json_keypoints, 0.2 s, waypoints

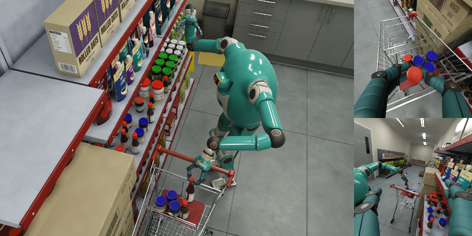R 299 -242 1330, 31 95 -7, 94 -29 20, 126, tips 0 -75 146, 12 74 147, -12 74 147. L 487 556 963, 52 32 -80, 52 -85 0, 18, tips 0 21 145, 12 -12 146, -12 -15 146. Base. Camera 832 1385 2412, -19 -65 -74, -97 25 3
{"right": {"points": [262.4, -355.7, 1337.7, 231.1, -220.7, 1315.2, 367.8, -263.1, 1344.3], "thumb": [0.0, -74.9, 145.6], "index": [11.5, 73.6, 146.7], "middle": [-11.5, 73.6, 146.7]}, "left": {"points": [425.0, 518.2, 1058.0, 496.9, 540.2, 962.6, 477.0, 572.5, 962.6], "thumb": [0.0, 21.3, 144.8], "index": [11.5, -12.1, 145.9], "middle": [-11.5, -15.5, 146.4]}, "base": [0.0, 0.0, 0.000]}

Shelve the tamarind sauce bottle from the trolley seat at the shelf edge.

{"right": {"points": [262.4, -356.0, 1337.9, 231.1, -220.9, 1315.3, 367.8, -263.4, 1344.4]}, "left": {"points": [494.5, 451.6, 1128.0, 568.2, 452.3, 1032.6, 564.3, 474.9, 1032.6], "thumb": [0.0, 5.7, 138.8], "index": [11.5, -2.2, 140.9], "middle": [-11.5, -0.3, 141.2]}, "base": [-0.3, 0.3, 0.000]}
